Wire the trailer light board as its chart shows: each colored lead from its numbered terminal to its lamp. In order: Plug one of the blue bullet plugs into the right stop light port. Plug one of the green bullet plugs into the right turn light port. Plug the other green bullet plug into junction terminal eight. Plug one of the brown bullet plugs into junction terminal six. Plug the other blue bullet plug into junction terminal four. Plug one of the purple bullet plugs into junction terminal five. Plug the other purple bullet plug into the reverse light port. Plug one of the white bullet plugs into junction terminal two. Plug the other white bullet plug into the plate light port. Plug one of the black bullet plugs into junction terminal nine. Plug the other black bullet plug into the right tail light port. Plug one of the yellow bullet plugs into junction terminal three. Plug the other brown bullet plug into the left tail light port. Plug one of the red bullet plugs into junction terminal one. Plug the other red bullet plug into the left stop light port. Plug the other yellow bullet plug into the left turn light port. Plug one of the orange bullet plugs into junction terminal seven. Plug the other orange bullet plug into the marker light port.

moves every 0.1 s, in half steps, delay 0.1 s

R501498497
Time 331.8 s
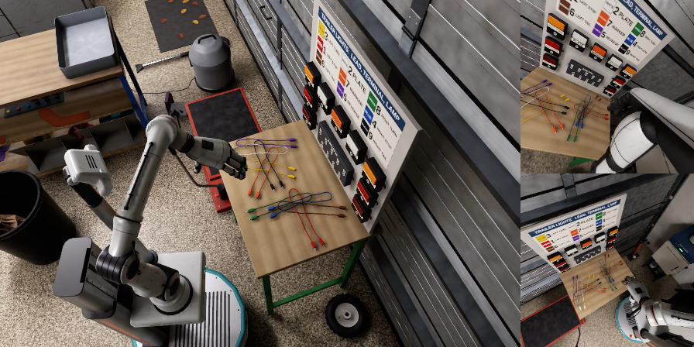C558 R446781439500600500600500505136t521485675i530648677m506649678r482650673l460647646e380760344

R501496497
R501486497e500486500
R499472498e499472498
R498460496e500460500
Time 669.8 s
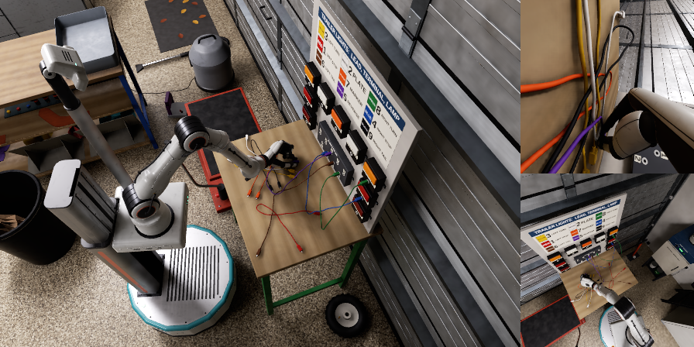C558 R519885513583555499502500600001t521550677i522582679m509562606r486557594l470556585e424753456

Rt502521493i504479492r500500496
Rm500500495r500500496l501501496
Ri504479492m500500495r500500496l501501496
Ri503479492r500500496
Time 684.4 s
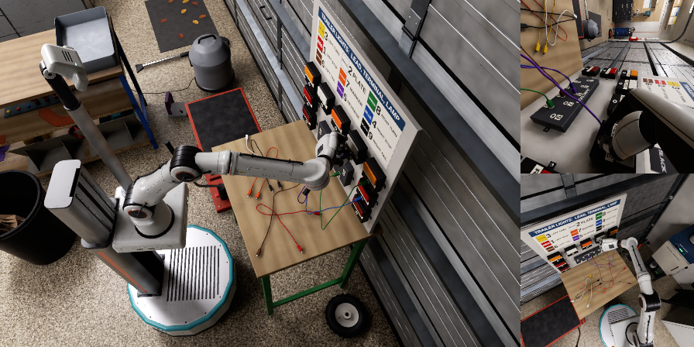C558 R565800463578556526468500595000t522551676i523581678m509564589r486561579l469560572e426746421

R488498494m500499505r500499504l501499504
R487496495m500499504r500499504
R489496496t501503499m500499504l501499503
Ri500497499m500500503r500499502
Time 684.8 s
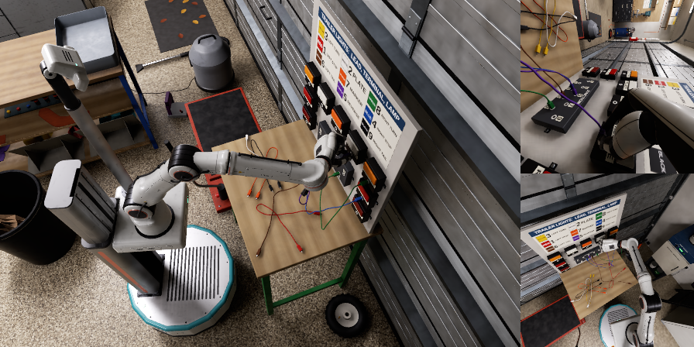C558 R564800462578556526468500595000t521551677i523581679m509562594r486560584l470558576e424745421

R496498497t501502499r500499502l500499502
Rm500500502
Rr499500502l500500502
hold
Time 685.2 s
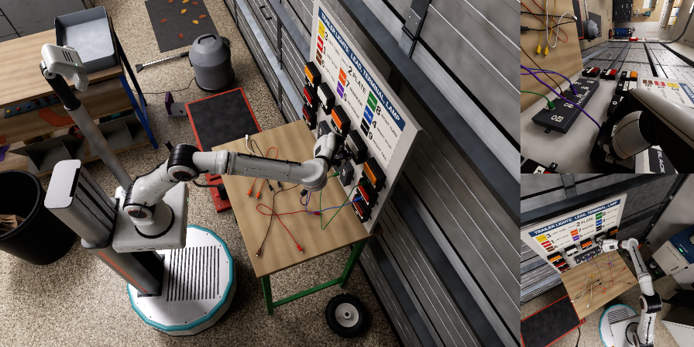C558 R563800462578556526468500595000t521550676i522582679m509562597r486558587l469557578e424745420

Rm500500501r500500501
hold
hold
R497500499
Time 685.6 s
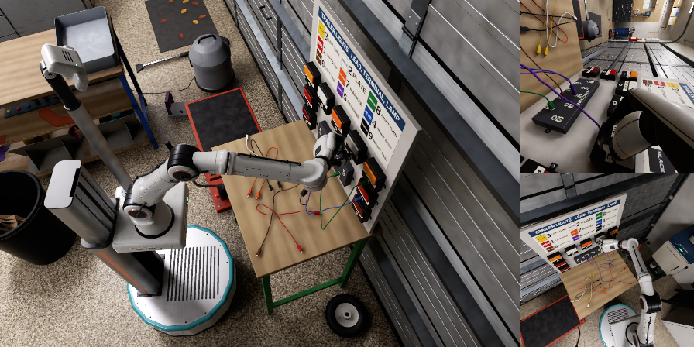C558 R563800462578556526468500595000t521550676i522582679m509562599r486559588l469557580e424745420

R496502500
hold
R497502499
R497500499
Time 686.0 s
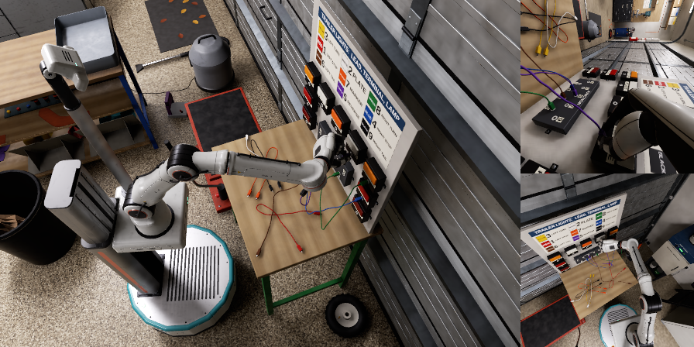C558 R563801462578556526468500595000t521550676i522581678m509562599r486559588l469557580e424745421

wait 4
Rt503507498i501494498
Rt503510497i502491497m500500497r500500497l501501498
Rt503511497i502490497m500500496r500501496l501501497
Rt503512497i502489497m500500496l501501497
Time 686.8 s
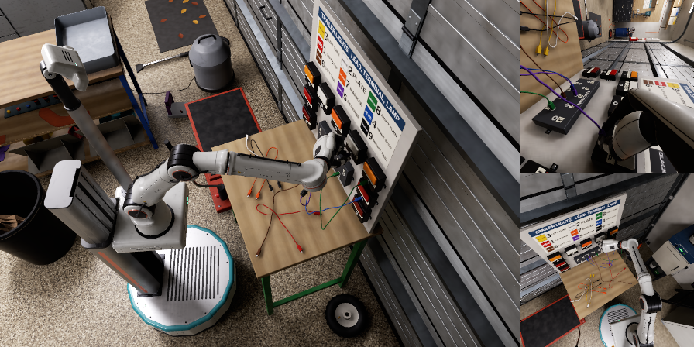C558 R563801462578556526468500595000t521551676i523581678m509562598r486559587l470557579e424745421

R497498499t503514496i502487496m500500496r499501496l500501497
R500496500t503516495i502484494m500500496r499501496l500501497
Rt502510497i501490497m500500496l500501497
R503496501m500501497r500501497l500501497
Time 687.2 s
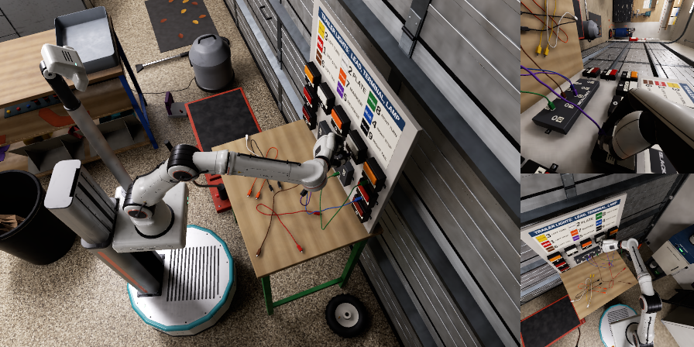C558 R563801462578556526468500595000t522551676i523580678m509562592r486560582l469559574e424745421

R505496502t502513496i502489496m500501497r500501498
R506496504t502515495i502486495m500501498
R508498503t502518494i503483494
R508498503t502520493i503481493
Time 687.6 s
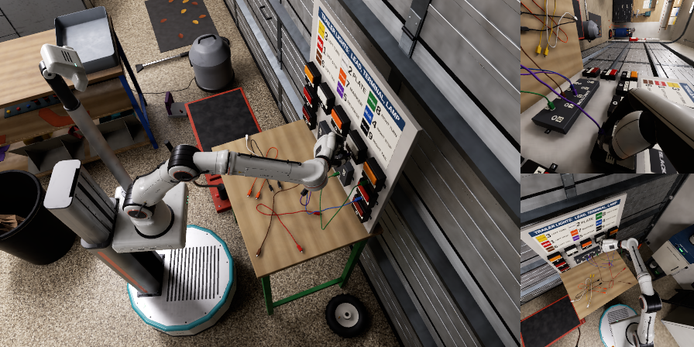C558 R564800462578557526468500595000t523552676i523580678m510564589r486561580l469559572e425746421

R511498504t502522492i504479492
Rt501523492i503478491
R511498504t501522492
hold
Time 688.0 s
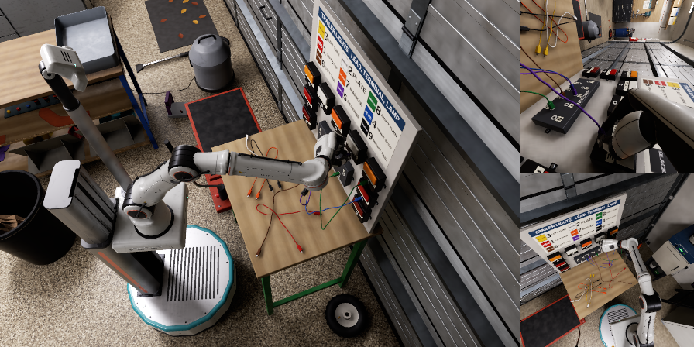C558 R564800462578557527468500595000t524552676i523580678m510564589r486561580l469559572e425746421

hold
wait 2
R505498502
R500498500
R501496502
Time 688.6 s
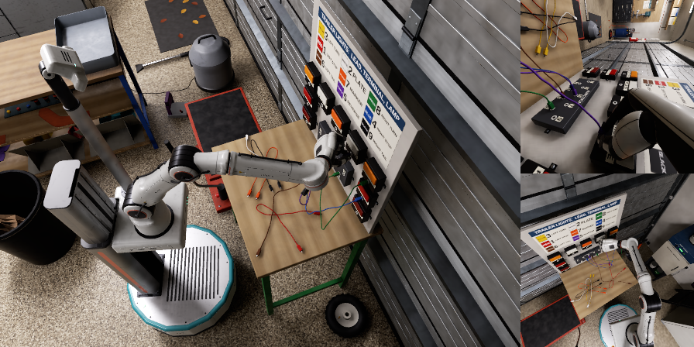C558 R564800462578557527468500595000t523552676i523580678m510564589r486561580l469559572e425746421

hold
R501494502
hold
hold
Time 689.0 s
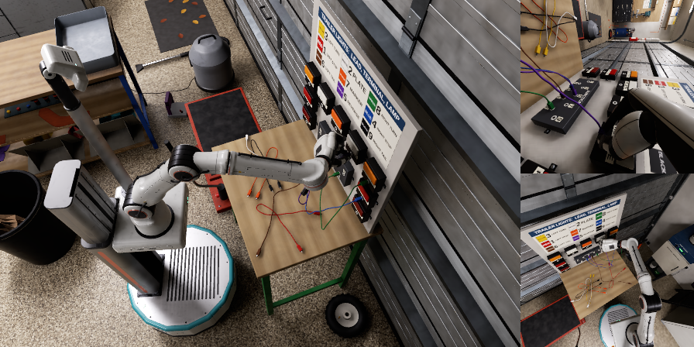C558 R564800462578557526468500595000t523552676i523580678m510564589r486561580l469559572e425745421

hold
R503494501500500500500
R503492501500500504500
R501490502498500505500
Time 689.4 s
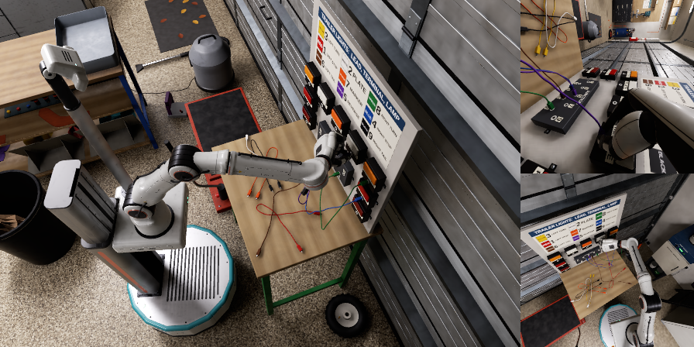C558 R564800462577557526468500595000t523552676i523580678m510564589r486561580l469559572e425746421

R501492502498500505500
R500492500t500522492
R500494500
hold
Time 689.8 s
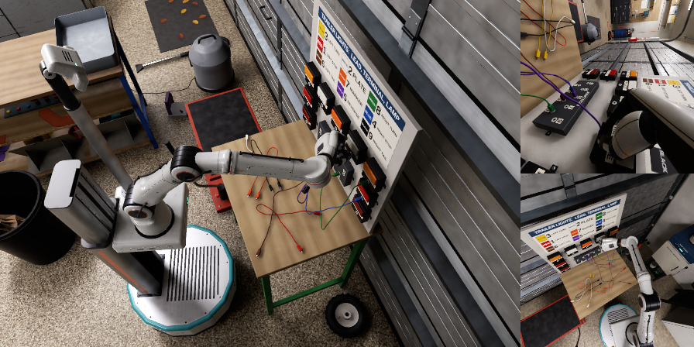C558 R564800463575561526468500595000t523552676i523580678m510564589r486561580l469559572e426747421

hold
hold
R503494501
R504494503
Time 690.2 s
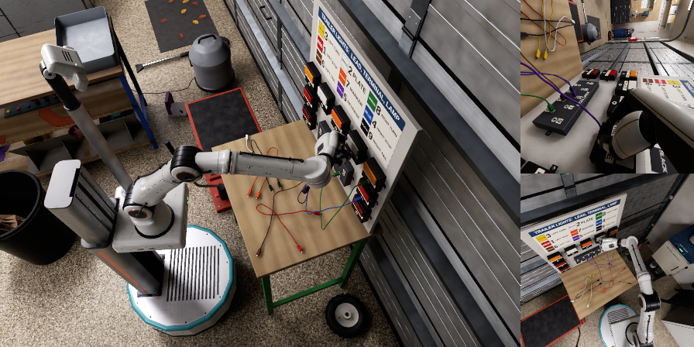C558 R564800463575561526468500595000t523552676i523580678m510564589r486561580l469559572e426747421

R506494504
R509494505
R511496504
R512498506
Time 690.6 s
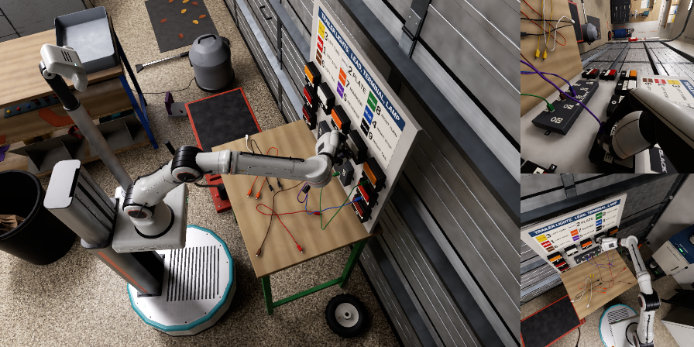C558 R564799463575561526468500595000t523552676i523580678m510564589r486561580l469559572e427748421

R512498506
R513498505
hold
hold
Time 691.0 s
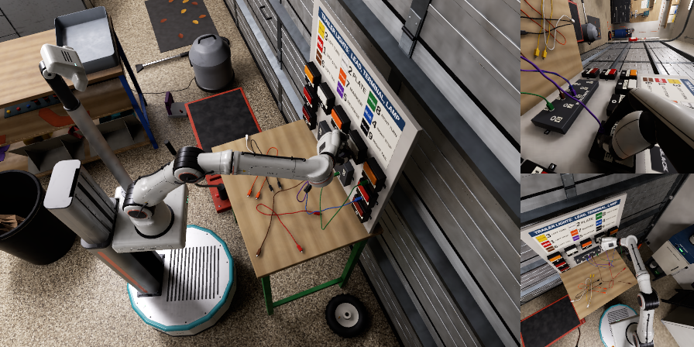C558 R566799463575561526468500595000t523552676i523580678m510564589r486561580l469559572e428749421

R506496504
hold
Rt499522492
R504496503
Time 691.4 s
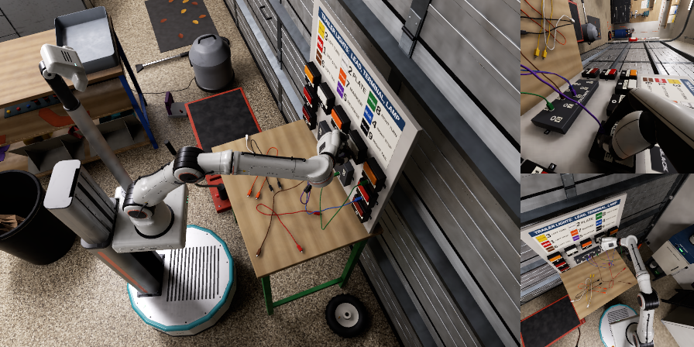C558 R566799463575561526468500595000t523552676i523580678m510564589r486561580l469559572e428749421

R501496502
R497496499
R496496500
R496494500
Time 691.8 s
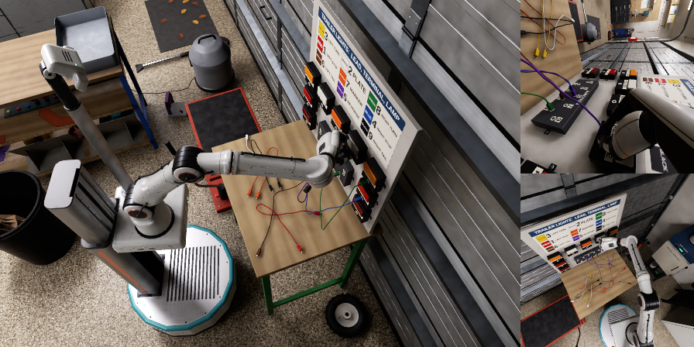C558 R565799463575561526468499595000t522552676i523580678m510564589r486561580l469559572e427748421

R496494500
hold
hold
R493494499
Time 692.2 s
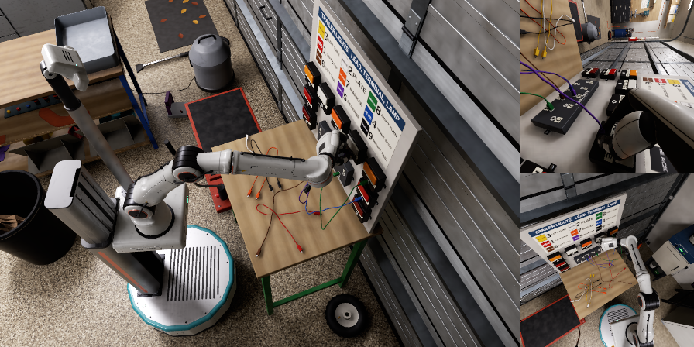C558 R565799463575560526468500595000t522552676i523580678m510564589r486561580l469559572e427748421

hold
R492496497
hold
hold
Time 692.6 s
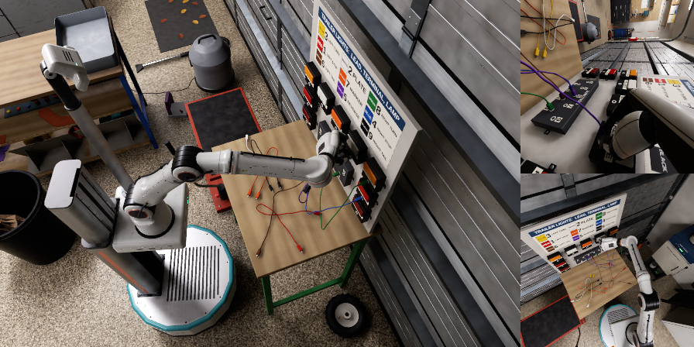C558 R565799463576560526468500595000t522552676i523580678m510564589r486561580l469559572e427747421

Rt500517494i503483494
R495496498t500506498i501494498
Rt500499500i500501500
Rt500499500i500501500
Rt500498500i500502500
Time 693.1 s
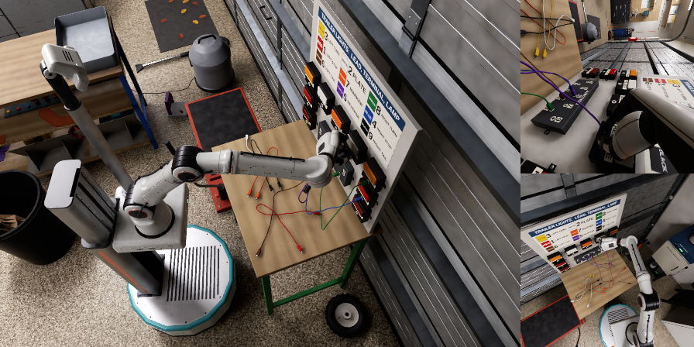C558 R565799463576560526468500595000t522551676i523581678m510564589r486561580l469559572e427747421

R495496498t500498500i500502500
R479492493t500496500i499504500
R457486485t500497500
R435482476i499504500m500499507r500500504l501498505
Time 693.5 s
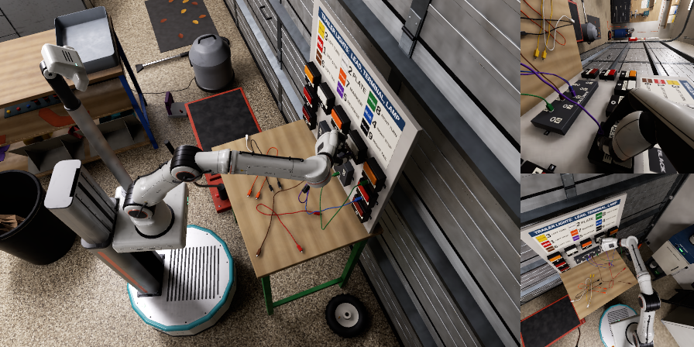C558 R563799463575560526468500595004t521548676i523584678m510564589r486561580l469559572e425746421

R422484471498498501500m500499506r500498505l500498504
R410490466499492503500m499499511r500497510l501497508
R401494461501486502500m499500506r500499506l500499505
R400494457501478502500m499501506r500500505l500500504
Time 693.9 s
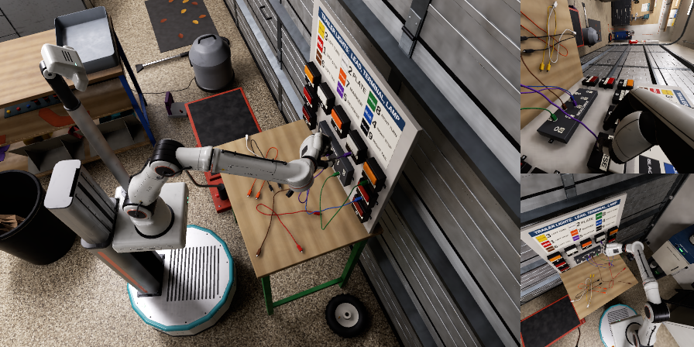C558 R547795457575560527466500594008t521546676i522588678m510562596r486558585l469557577e411736419

R400496459501470502500m500500503r500500503l501500502
R408498460502464504500m500500503r500500503l501500502
R412498460502460504500m500500503r500500503l501500502
R417498462502460504500m500500503r500499502l500500502
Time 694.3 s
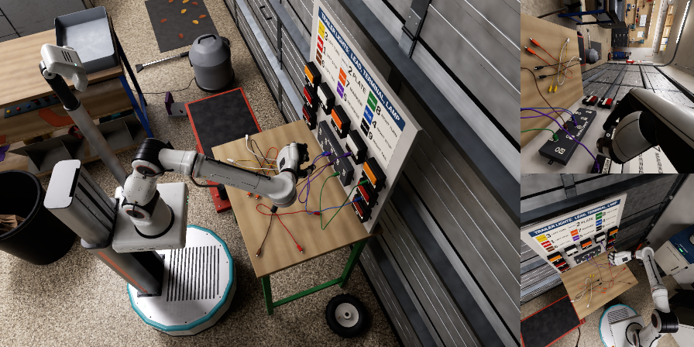C558 R525794449569559542448499586008t521546676i522588678m509562602r486558591l469556582e402731416

R416500465502460504500
R414504475504460503500r500499501l501499501
R414510488504460503500l501499501
R419520508502460504500
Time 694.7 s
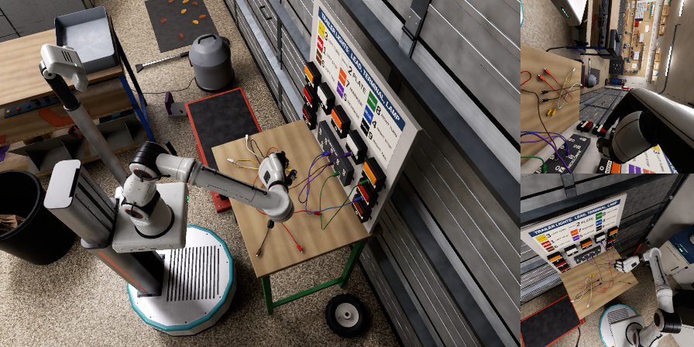C558 R506794443554558561426498567008t521546676i522588678m509562605r486557593l469556584e401731413

R425528529501460502500
R439536547501460502500
R449540560502460504500
R456542566504460503500
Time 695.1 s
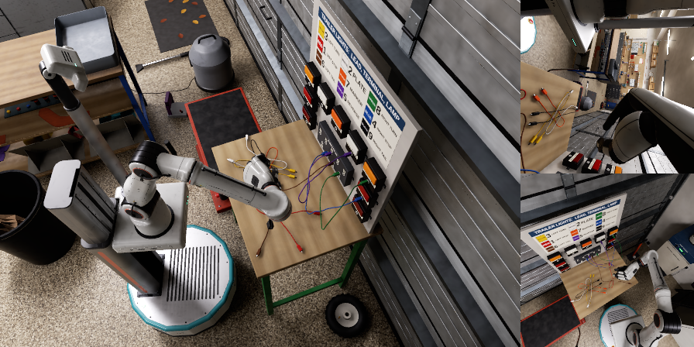C558 R489800449535557574410498544008t521546676i522588678m509562605r486557594l470555584e401731415

R459544567503460501500
R459544567503462501500
R458542569503462501500
R460540568503462501500
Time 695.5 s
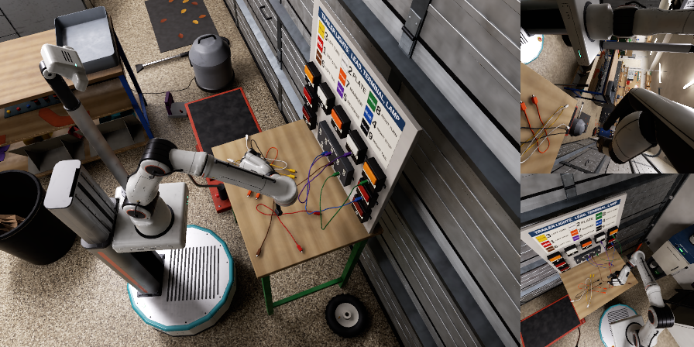C558 R479809464512555582401497517008t521546676i522588678m509562605r486557594l470555584e408734419

R460540568503462501500
R460542568503462501500
R460540568502462499500
R458540569502462499500
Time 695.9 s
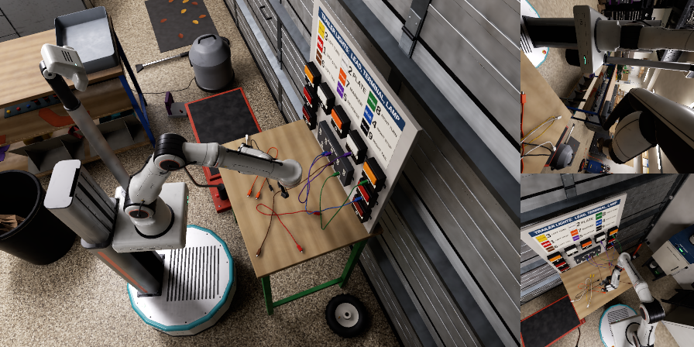C558 R469819479488554584401497488008t521546676i522588678m509562605r486557594l470555584e415738427

R458540569502464499500
R458540569502464499500
R458540569503464501500
R460542568503464501500
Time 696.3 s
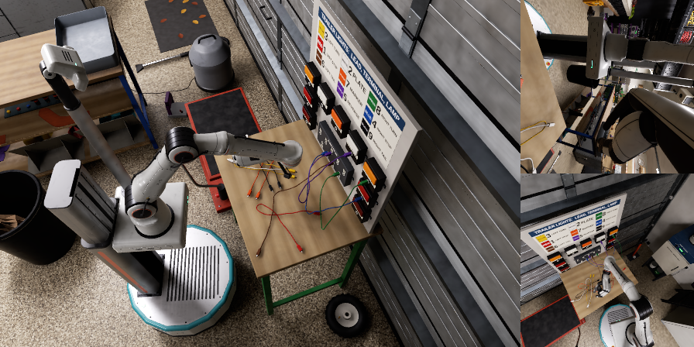C558 R459828495465553577408497460008t521546676i522588678m509562605r486557594l470555584e421744438

R461546567502464499500
R465554561504464498500
R470566552504464498500
R480580541504468498500
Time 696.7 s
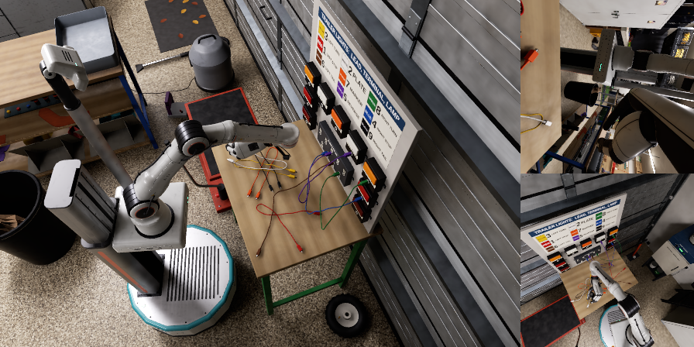C558 R450839509444551565423498436008t521546676i522588678m509562605r486557594l470555584e426753452

R487588528502472499500
R494586514501478497500
R498578505501486497500
R502568499501492497500
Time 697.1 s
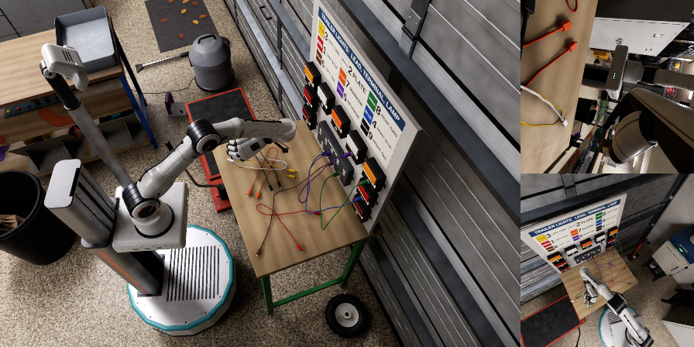C558 R446858515430550551440499420008t521546676i522588678m509562605r486557594l470555584e432768464

R501560497
R501548497500500496500
R501536497
R501518497
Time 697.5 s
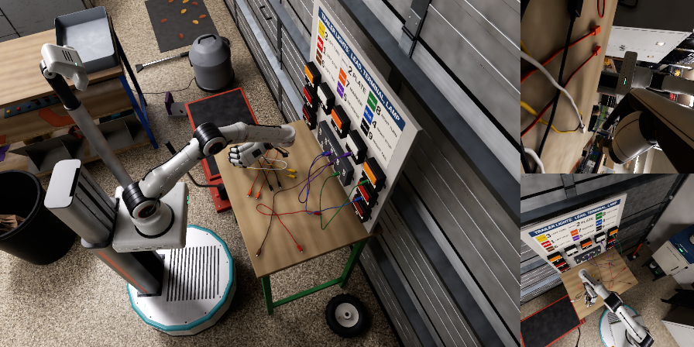C558 R445872515428549548444500417008t521546676i522588678m509562605r486557594l470555584e435777468

hold
hold
hold
R498510501500496500500
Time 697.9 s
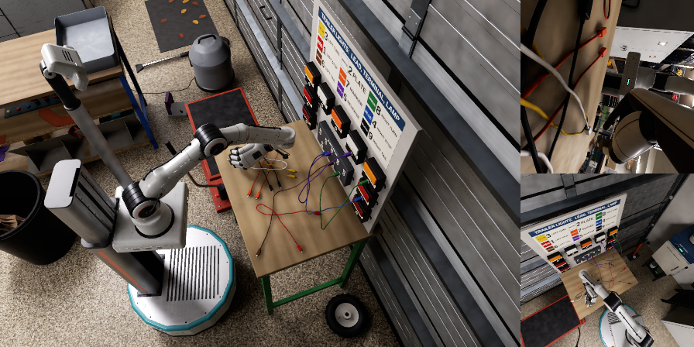C558 R446874515428550548444500417008t521546676i522588678m509562605r486557594l470555584e436778468

R495522503500492500500
R493528503500490500500
R495524503500492500500
R496522502500494500500
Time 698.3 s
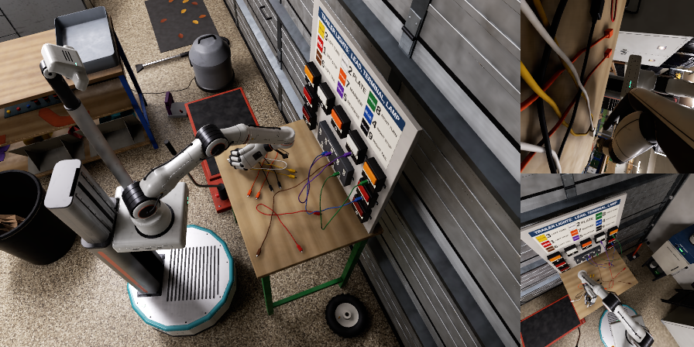C558 R445878516426550545448500414008t521546676i522588678m509562605r486557594l470555584e436782470

R496518502
R497516499
R499512498
R499508498
